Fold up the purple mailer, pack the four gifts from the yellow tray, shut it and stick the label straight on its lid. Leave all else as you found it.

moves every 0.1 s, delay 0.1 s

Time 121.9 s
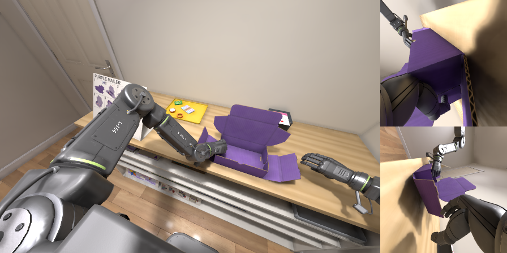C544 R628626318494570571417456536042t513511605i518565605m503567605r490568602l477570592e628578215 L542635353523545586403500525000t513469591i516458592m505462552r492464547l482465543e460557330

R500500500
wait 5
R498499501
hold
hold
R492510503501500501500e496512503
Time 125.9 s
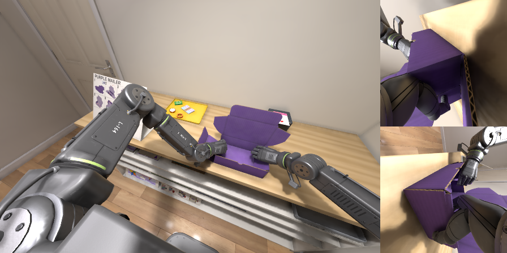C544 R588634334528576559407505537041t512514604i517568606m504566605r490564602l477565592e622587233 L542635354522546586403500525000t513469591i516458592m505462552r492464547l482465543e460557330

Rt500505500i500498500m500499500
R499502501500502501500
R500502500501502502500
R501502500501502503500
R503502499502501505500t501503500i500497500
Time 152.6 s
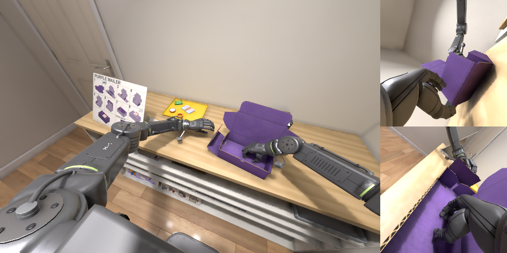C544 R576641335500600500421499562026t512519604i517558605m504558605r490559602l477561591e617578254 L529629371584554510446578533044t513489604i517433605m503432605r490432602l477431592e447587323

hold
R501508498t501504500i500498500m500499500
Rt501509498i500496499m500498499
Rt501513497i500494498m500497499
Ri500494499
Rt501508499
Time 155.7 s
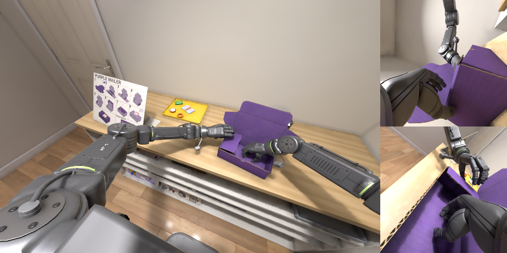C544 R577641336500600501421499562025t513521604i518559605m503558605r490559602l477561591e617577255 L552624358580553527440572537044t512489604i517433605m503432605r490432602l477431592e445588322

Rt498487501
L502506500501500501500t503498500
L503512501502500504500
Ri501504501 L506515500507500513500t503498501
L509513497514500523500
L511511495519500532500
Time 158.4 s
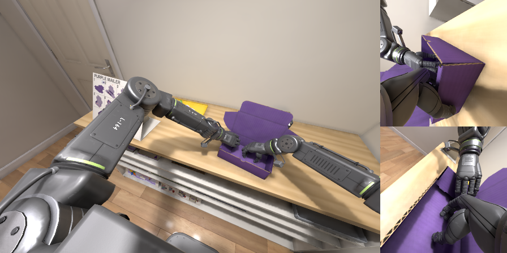C544 R576640335500600500422500562036t511511605i517560605m503559605r490559602l477561591e617576254 L554635356530576558414494551043t513488604i518432605m503432605r490432602l477431592e466552328

R500512496t501508499 L499500498
Rt502509499i501498500 Lt501498500i500502500
Rt502511499
Rt502512499m500499500 Li501502500
Rt502514499i501496500
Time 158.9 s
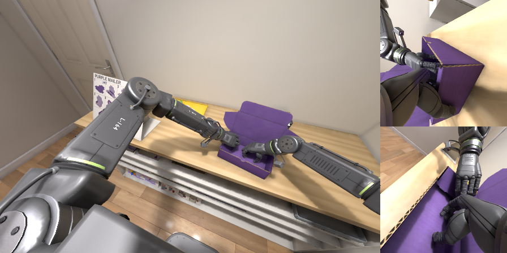C544 R577641336500600501421500562035t511512605i517561605m503559605r490559602l477561591e617577255 L554635356530576557415495552044t513489605i517432606m503432605r490432602l477431592e467552329

Rt503515499
Rt503516498
Rt503517498i501495500 Lt500499500m500504500r500505500l500504500
Rt503518497i501494500 L499500501499499499500i500501499m500505500
Rt503516497i501494500 L499500501499498498500r500505500l500504500
Rt502512498i501494500 L498500502498498496500t500499500m500504501r500505500l500504500
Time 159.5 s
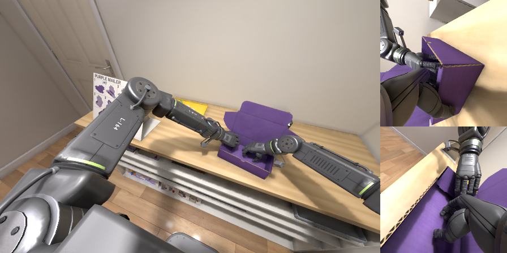C544 R577641336500600501421500562026t513521604i518560606m503558605r490559602l477561591e617577255 L554635356530576557415495552042t512489605i517433606m503435605r490435603l477434592e467552329

Rt500496501 L497500502497499495500i501500500m500504500r500506500l500504500
Rt498490502m500501500 L496500502496500493500m500505500r500506500l500504500
L494501503496500492500m500506500r500506500l500504500
Rt499493501i501497500 L494500504496500492500t501491499i499504500m500502499r500500499l500502500
Rt499493501 L494499504495500491500i499504500r500498500
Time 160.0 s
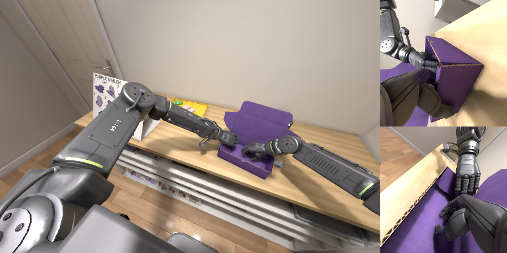C544 R576641336499600502421498562020t514525604i518558605m503559605r490559602l477561591e617578254 L553635357535577554414503551040t512488605i518432605m503440606r490443603l477439592e461557330

Rt499492501 L494499504494500491500t501491499i499505500m500503499r500499500l500501500
Ri501498500 L494499504494500490500i500505499m500504499r500502500l500502500
Rt498491501 L495499504496500492500t500495499i500505499m500505499l500503500
L495500503499500497500t500494499i500506499m501506499r500503500l500503500
Rt498491502i501499500 L497502501505500507500t500494499i500505500m501506499
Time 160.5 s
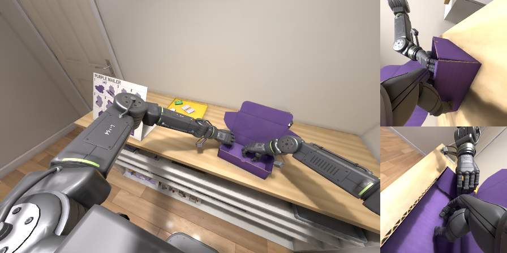C544 R576641336499600501421498562022t513523604i518557605m503559605r490559602l477561591e617578254 L552634358544576549415517550027t513478603i517437605m503441605r490444602l477442592e454565329

Rt498491502 L498503501t500494499i500506500m500507499l500502500
Rt498490502 L499501501498500497500t500494499i500506500m500507499r500503499l500502500
L498500501493500488500t500493498i500506499m500508498l500503500
Rt499488501m500499500 L498500501496500493500t501491498i500506499m500507498l500503500
Ri501499500 L498500501501499502500t502489497i500506499m500508498l500503500
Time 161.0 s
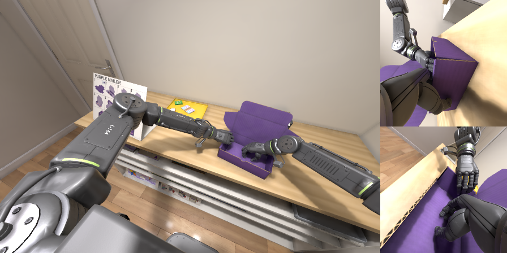C544 R576641336500600501421499562022t513524604i518558605m503559605r490559602l477561591e617577255 L551635358544575549415517550016t513473603i517444605m503445606r490446602l477445592e453566329

Rt499487502 L499500501504499506500t502489496m500509497r500503499
Rt499487502i501500501 Lt502488496i500508498m501511497
Rm500500501 Lt502486495i500509497m501511496l500502499
Rt499485502i500500501 Lt502485495i500510497
Lt502484494m500512496
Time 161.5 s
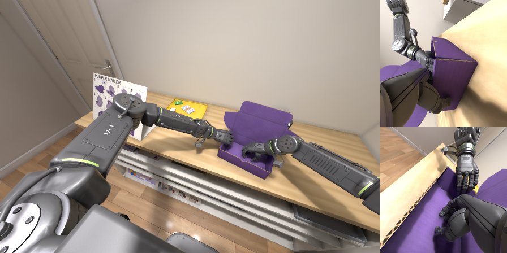C544 R576641336500600501421499562022t513523604i518558605m503558605r490559602l477561591e617577255 L551635358542575550415514550014t513471603i518445605m503445606r489446602l477448592e454565329

Rt499485501i500501500m500501500 Lt502483493i499510497m500512495r500503499
Rt499485501
Rt500485501 L500502501501500502500t503481492i499512496
Rt500484501i501501500m500501500 L501504500504500508500
L501507500508499514500t502486495i500509498m501511496l501500500
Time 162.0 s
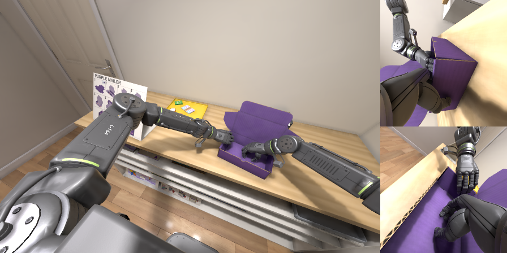C544 R576641336500600501421500562023t512522604i518558605m503558605r490559602l477561591e617577255 L551635358542576550415514551013t513470603i517445605m503445606r489446602l477448591e454564330

Rt500484501i501502500 L501508500510499517500t502489496i500507498m501510496r501502500
Rt500483501i500502501 L501509500509499516500t502491497i501506499m501509497
Lt502492497i501506499r500500501
Rt501483502m500501501 L499508502503499507500t502492498i501505499m501507498r500501500l499500500
Ri500502501 Lt502492498
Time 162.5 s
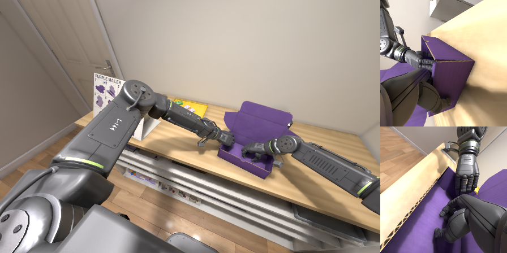C544 R576641336500600501421500562027t512519604i518558605m503559605r490559602l477561591e617577256 L551636359530576558414495551014t512472603i517444605m502447606r490448602l478448591e464554330

Lt502492498i500505499
Rt502486501 Lr500501500
Li500505499
Rt502487501 Lt503487496i500508498m501508498
Lt504477490i500514496m501511496r500503499l500501500
L499507502499500500500t506470485i500518494m501514495r500504499
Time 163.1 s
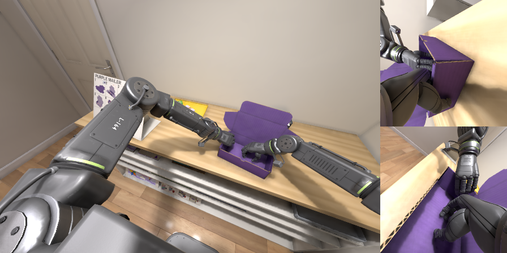C544 R576641336500600500421500561027t512519605i518558606m503559606r490559602l477561591e617577256 L551636359528576559414492550015t512472603i517444605m502446606r490448602l477448591e466552330

Rt503487501 L498507502496500495500t506470484
Rt503488501 L498506503493500490500m502514494l501501500
Ri501503500m500500499 L497506503490500485500r500504499
L497505503489500483500l500501500
R501512497500500501500t503489500 L497504503489500481500i500514495r501505498
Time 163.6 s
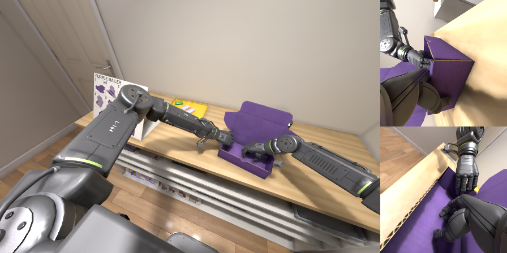C544 R577641336501600500421500561028t512518605i518558605m503559605r490559602l477561591e617577256 L551636359536576554414505551009t512469602i517448604m503448605r489449602l477449591e461558330

Rt503490500 L497504503489499481500
Rt503491501m500500501 L498502502489499482500t508473486m500511496r501507497l501505499
Rt503492501i500503501 L499502502492499487500
Rt504493501 L500502501498499496500
Rt504493501 L501502501504499506500
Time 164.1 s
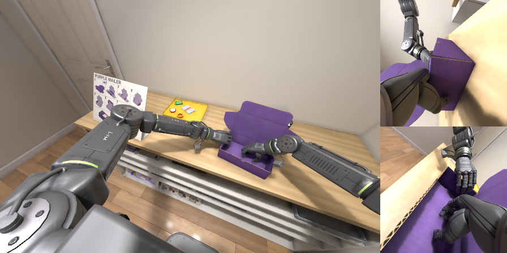C544 R576641336500600501421500561029t512518604i518559605m503559605r490559602l477561591e617577256 L550636359552573544418529549004t510468602i517452603m503450606r489447603l478443593e450573328

Rt504494501i499502501 L502503500508499513500t510473486i500507498l499509498
Rm500499500 L503503500509499515500
Rt504495501 L502503500506499512500i500508497
hold
Rt505496501 L501503501501499503500
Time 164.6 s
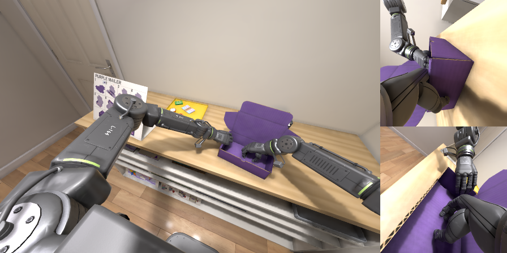C544 R576641336500600501421499561028t512518604i518559606m503559605r490559602l477561591e617578255 L551636359541576551415512551004t511467602i518452604m503450605r489449602l477447592e455565330

Lt510473485i499509496
Rt505497501
hold
L501504501499499499500t509477488i500507497r501506498
Rt506498501i500501500 L501507501498499498500t509481491i500504498m501509496
L500510501498499497500t509484494i500502500m501508497r500505498l500503500
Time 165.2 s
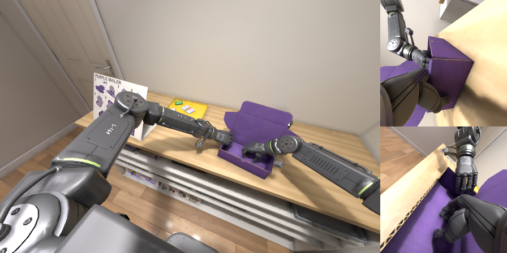C544 R576641336500600501421499561028t512518604i518559606m503558605r490559602l477561591e617578255 L550636359540576552414510551004t512468602i518452604m503451605r490449602l477448592e456563330

Rt506498501 L500514501t509487495i499500500m501507497
R501512498t506498501 L500518501499499499500t509489496r500504498
Ri499499500 L500518501t508489496i500499500m500506498r501504499l500504499
L500517501t501490497i500503499r501501500l501503499
Rt507498501 Lt501491497
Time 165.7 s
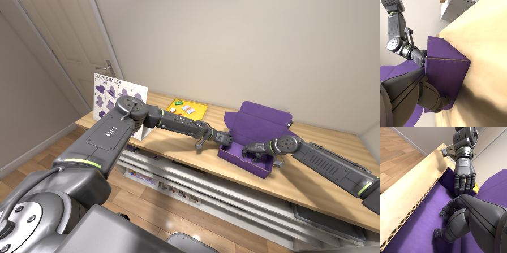C544 R577641336500600501421500561027t512520604i518561605m503558605r490559602l477561591e617578256 L551638360541576551414512550006t514469603i517450604m504451605r489449602l475448592e455567330

Ri500498500 L500515502500500500500t501491497i500502499
Ri500497500 L500514502l501502500
hold
Rt508498501 Lt503492498
Ri500496500 Li500501500
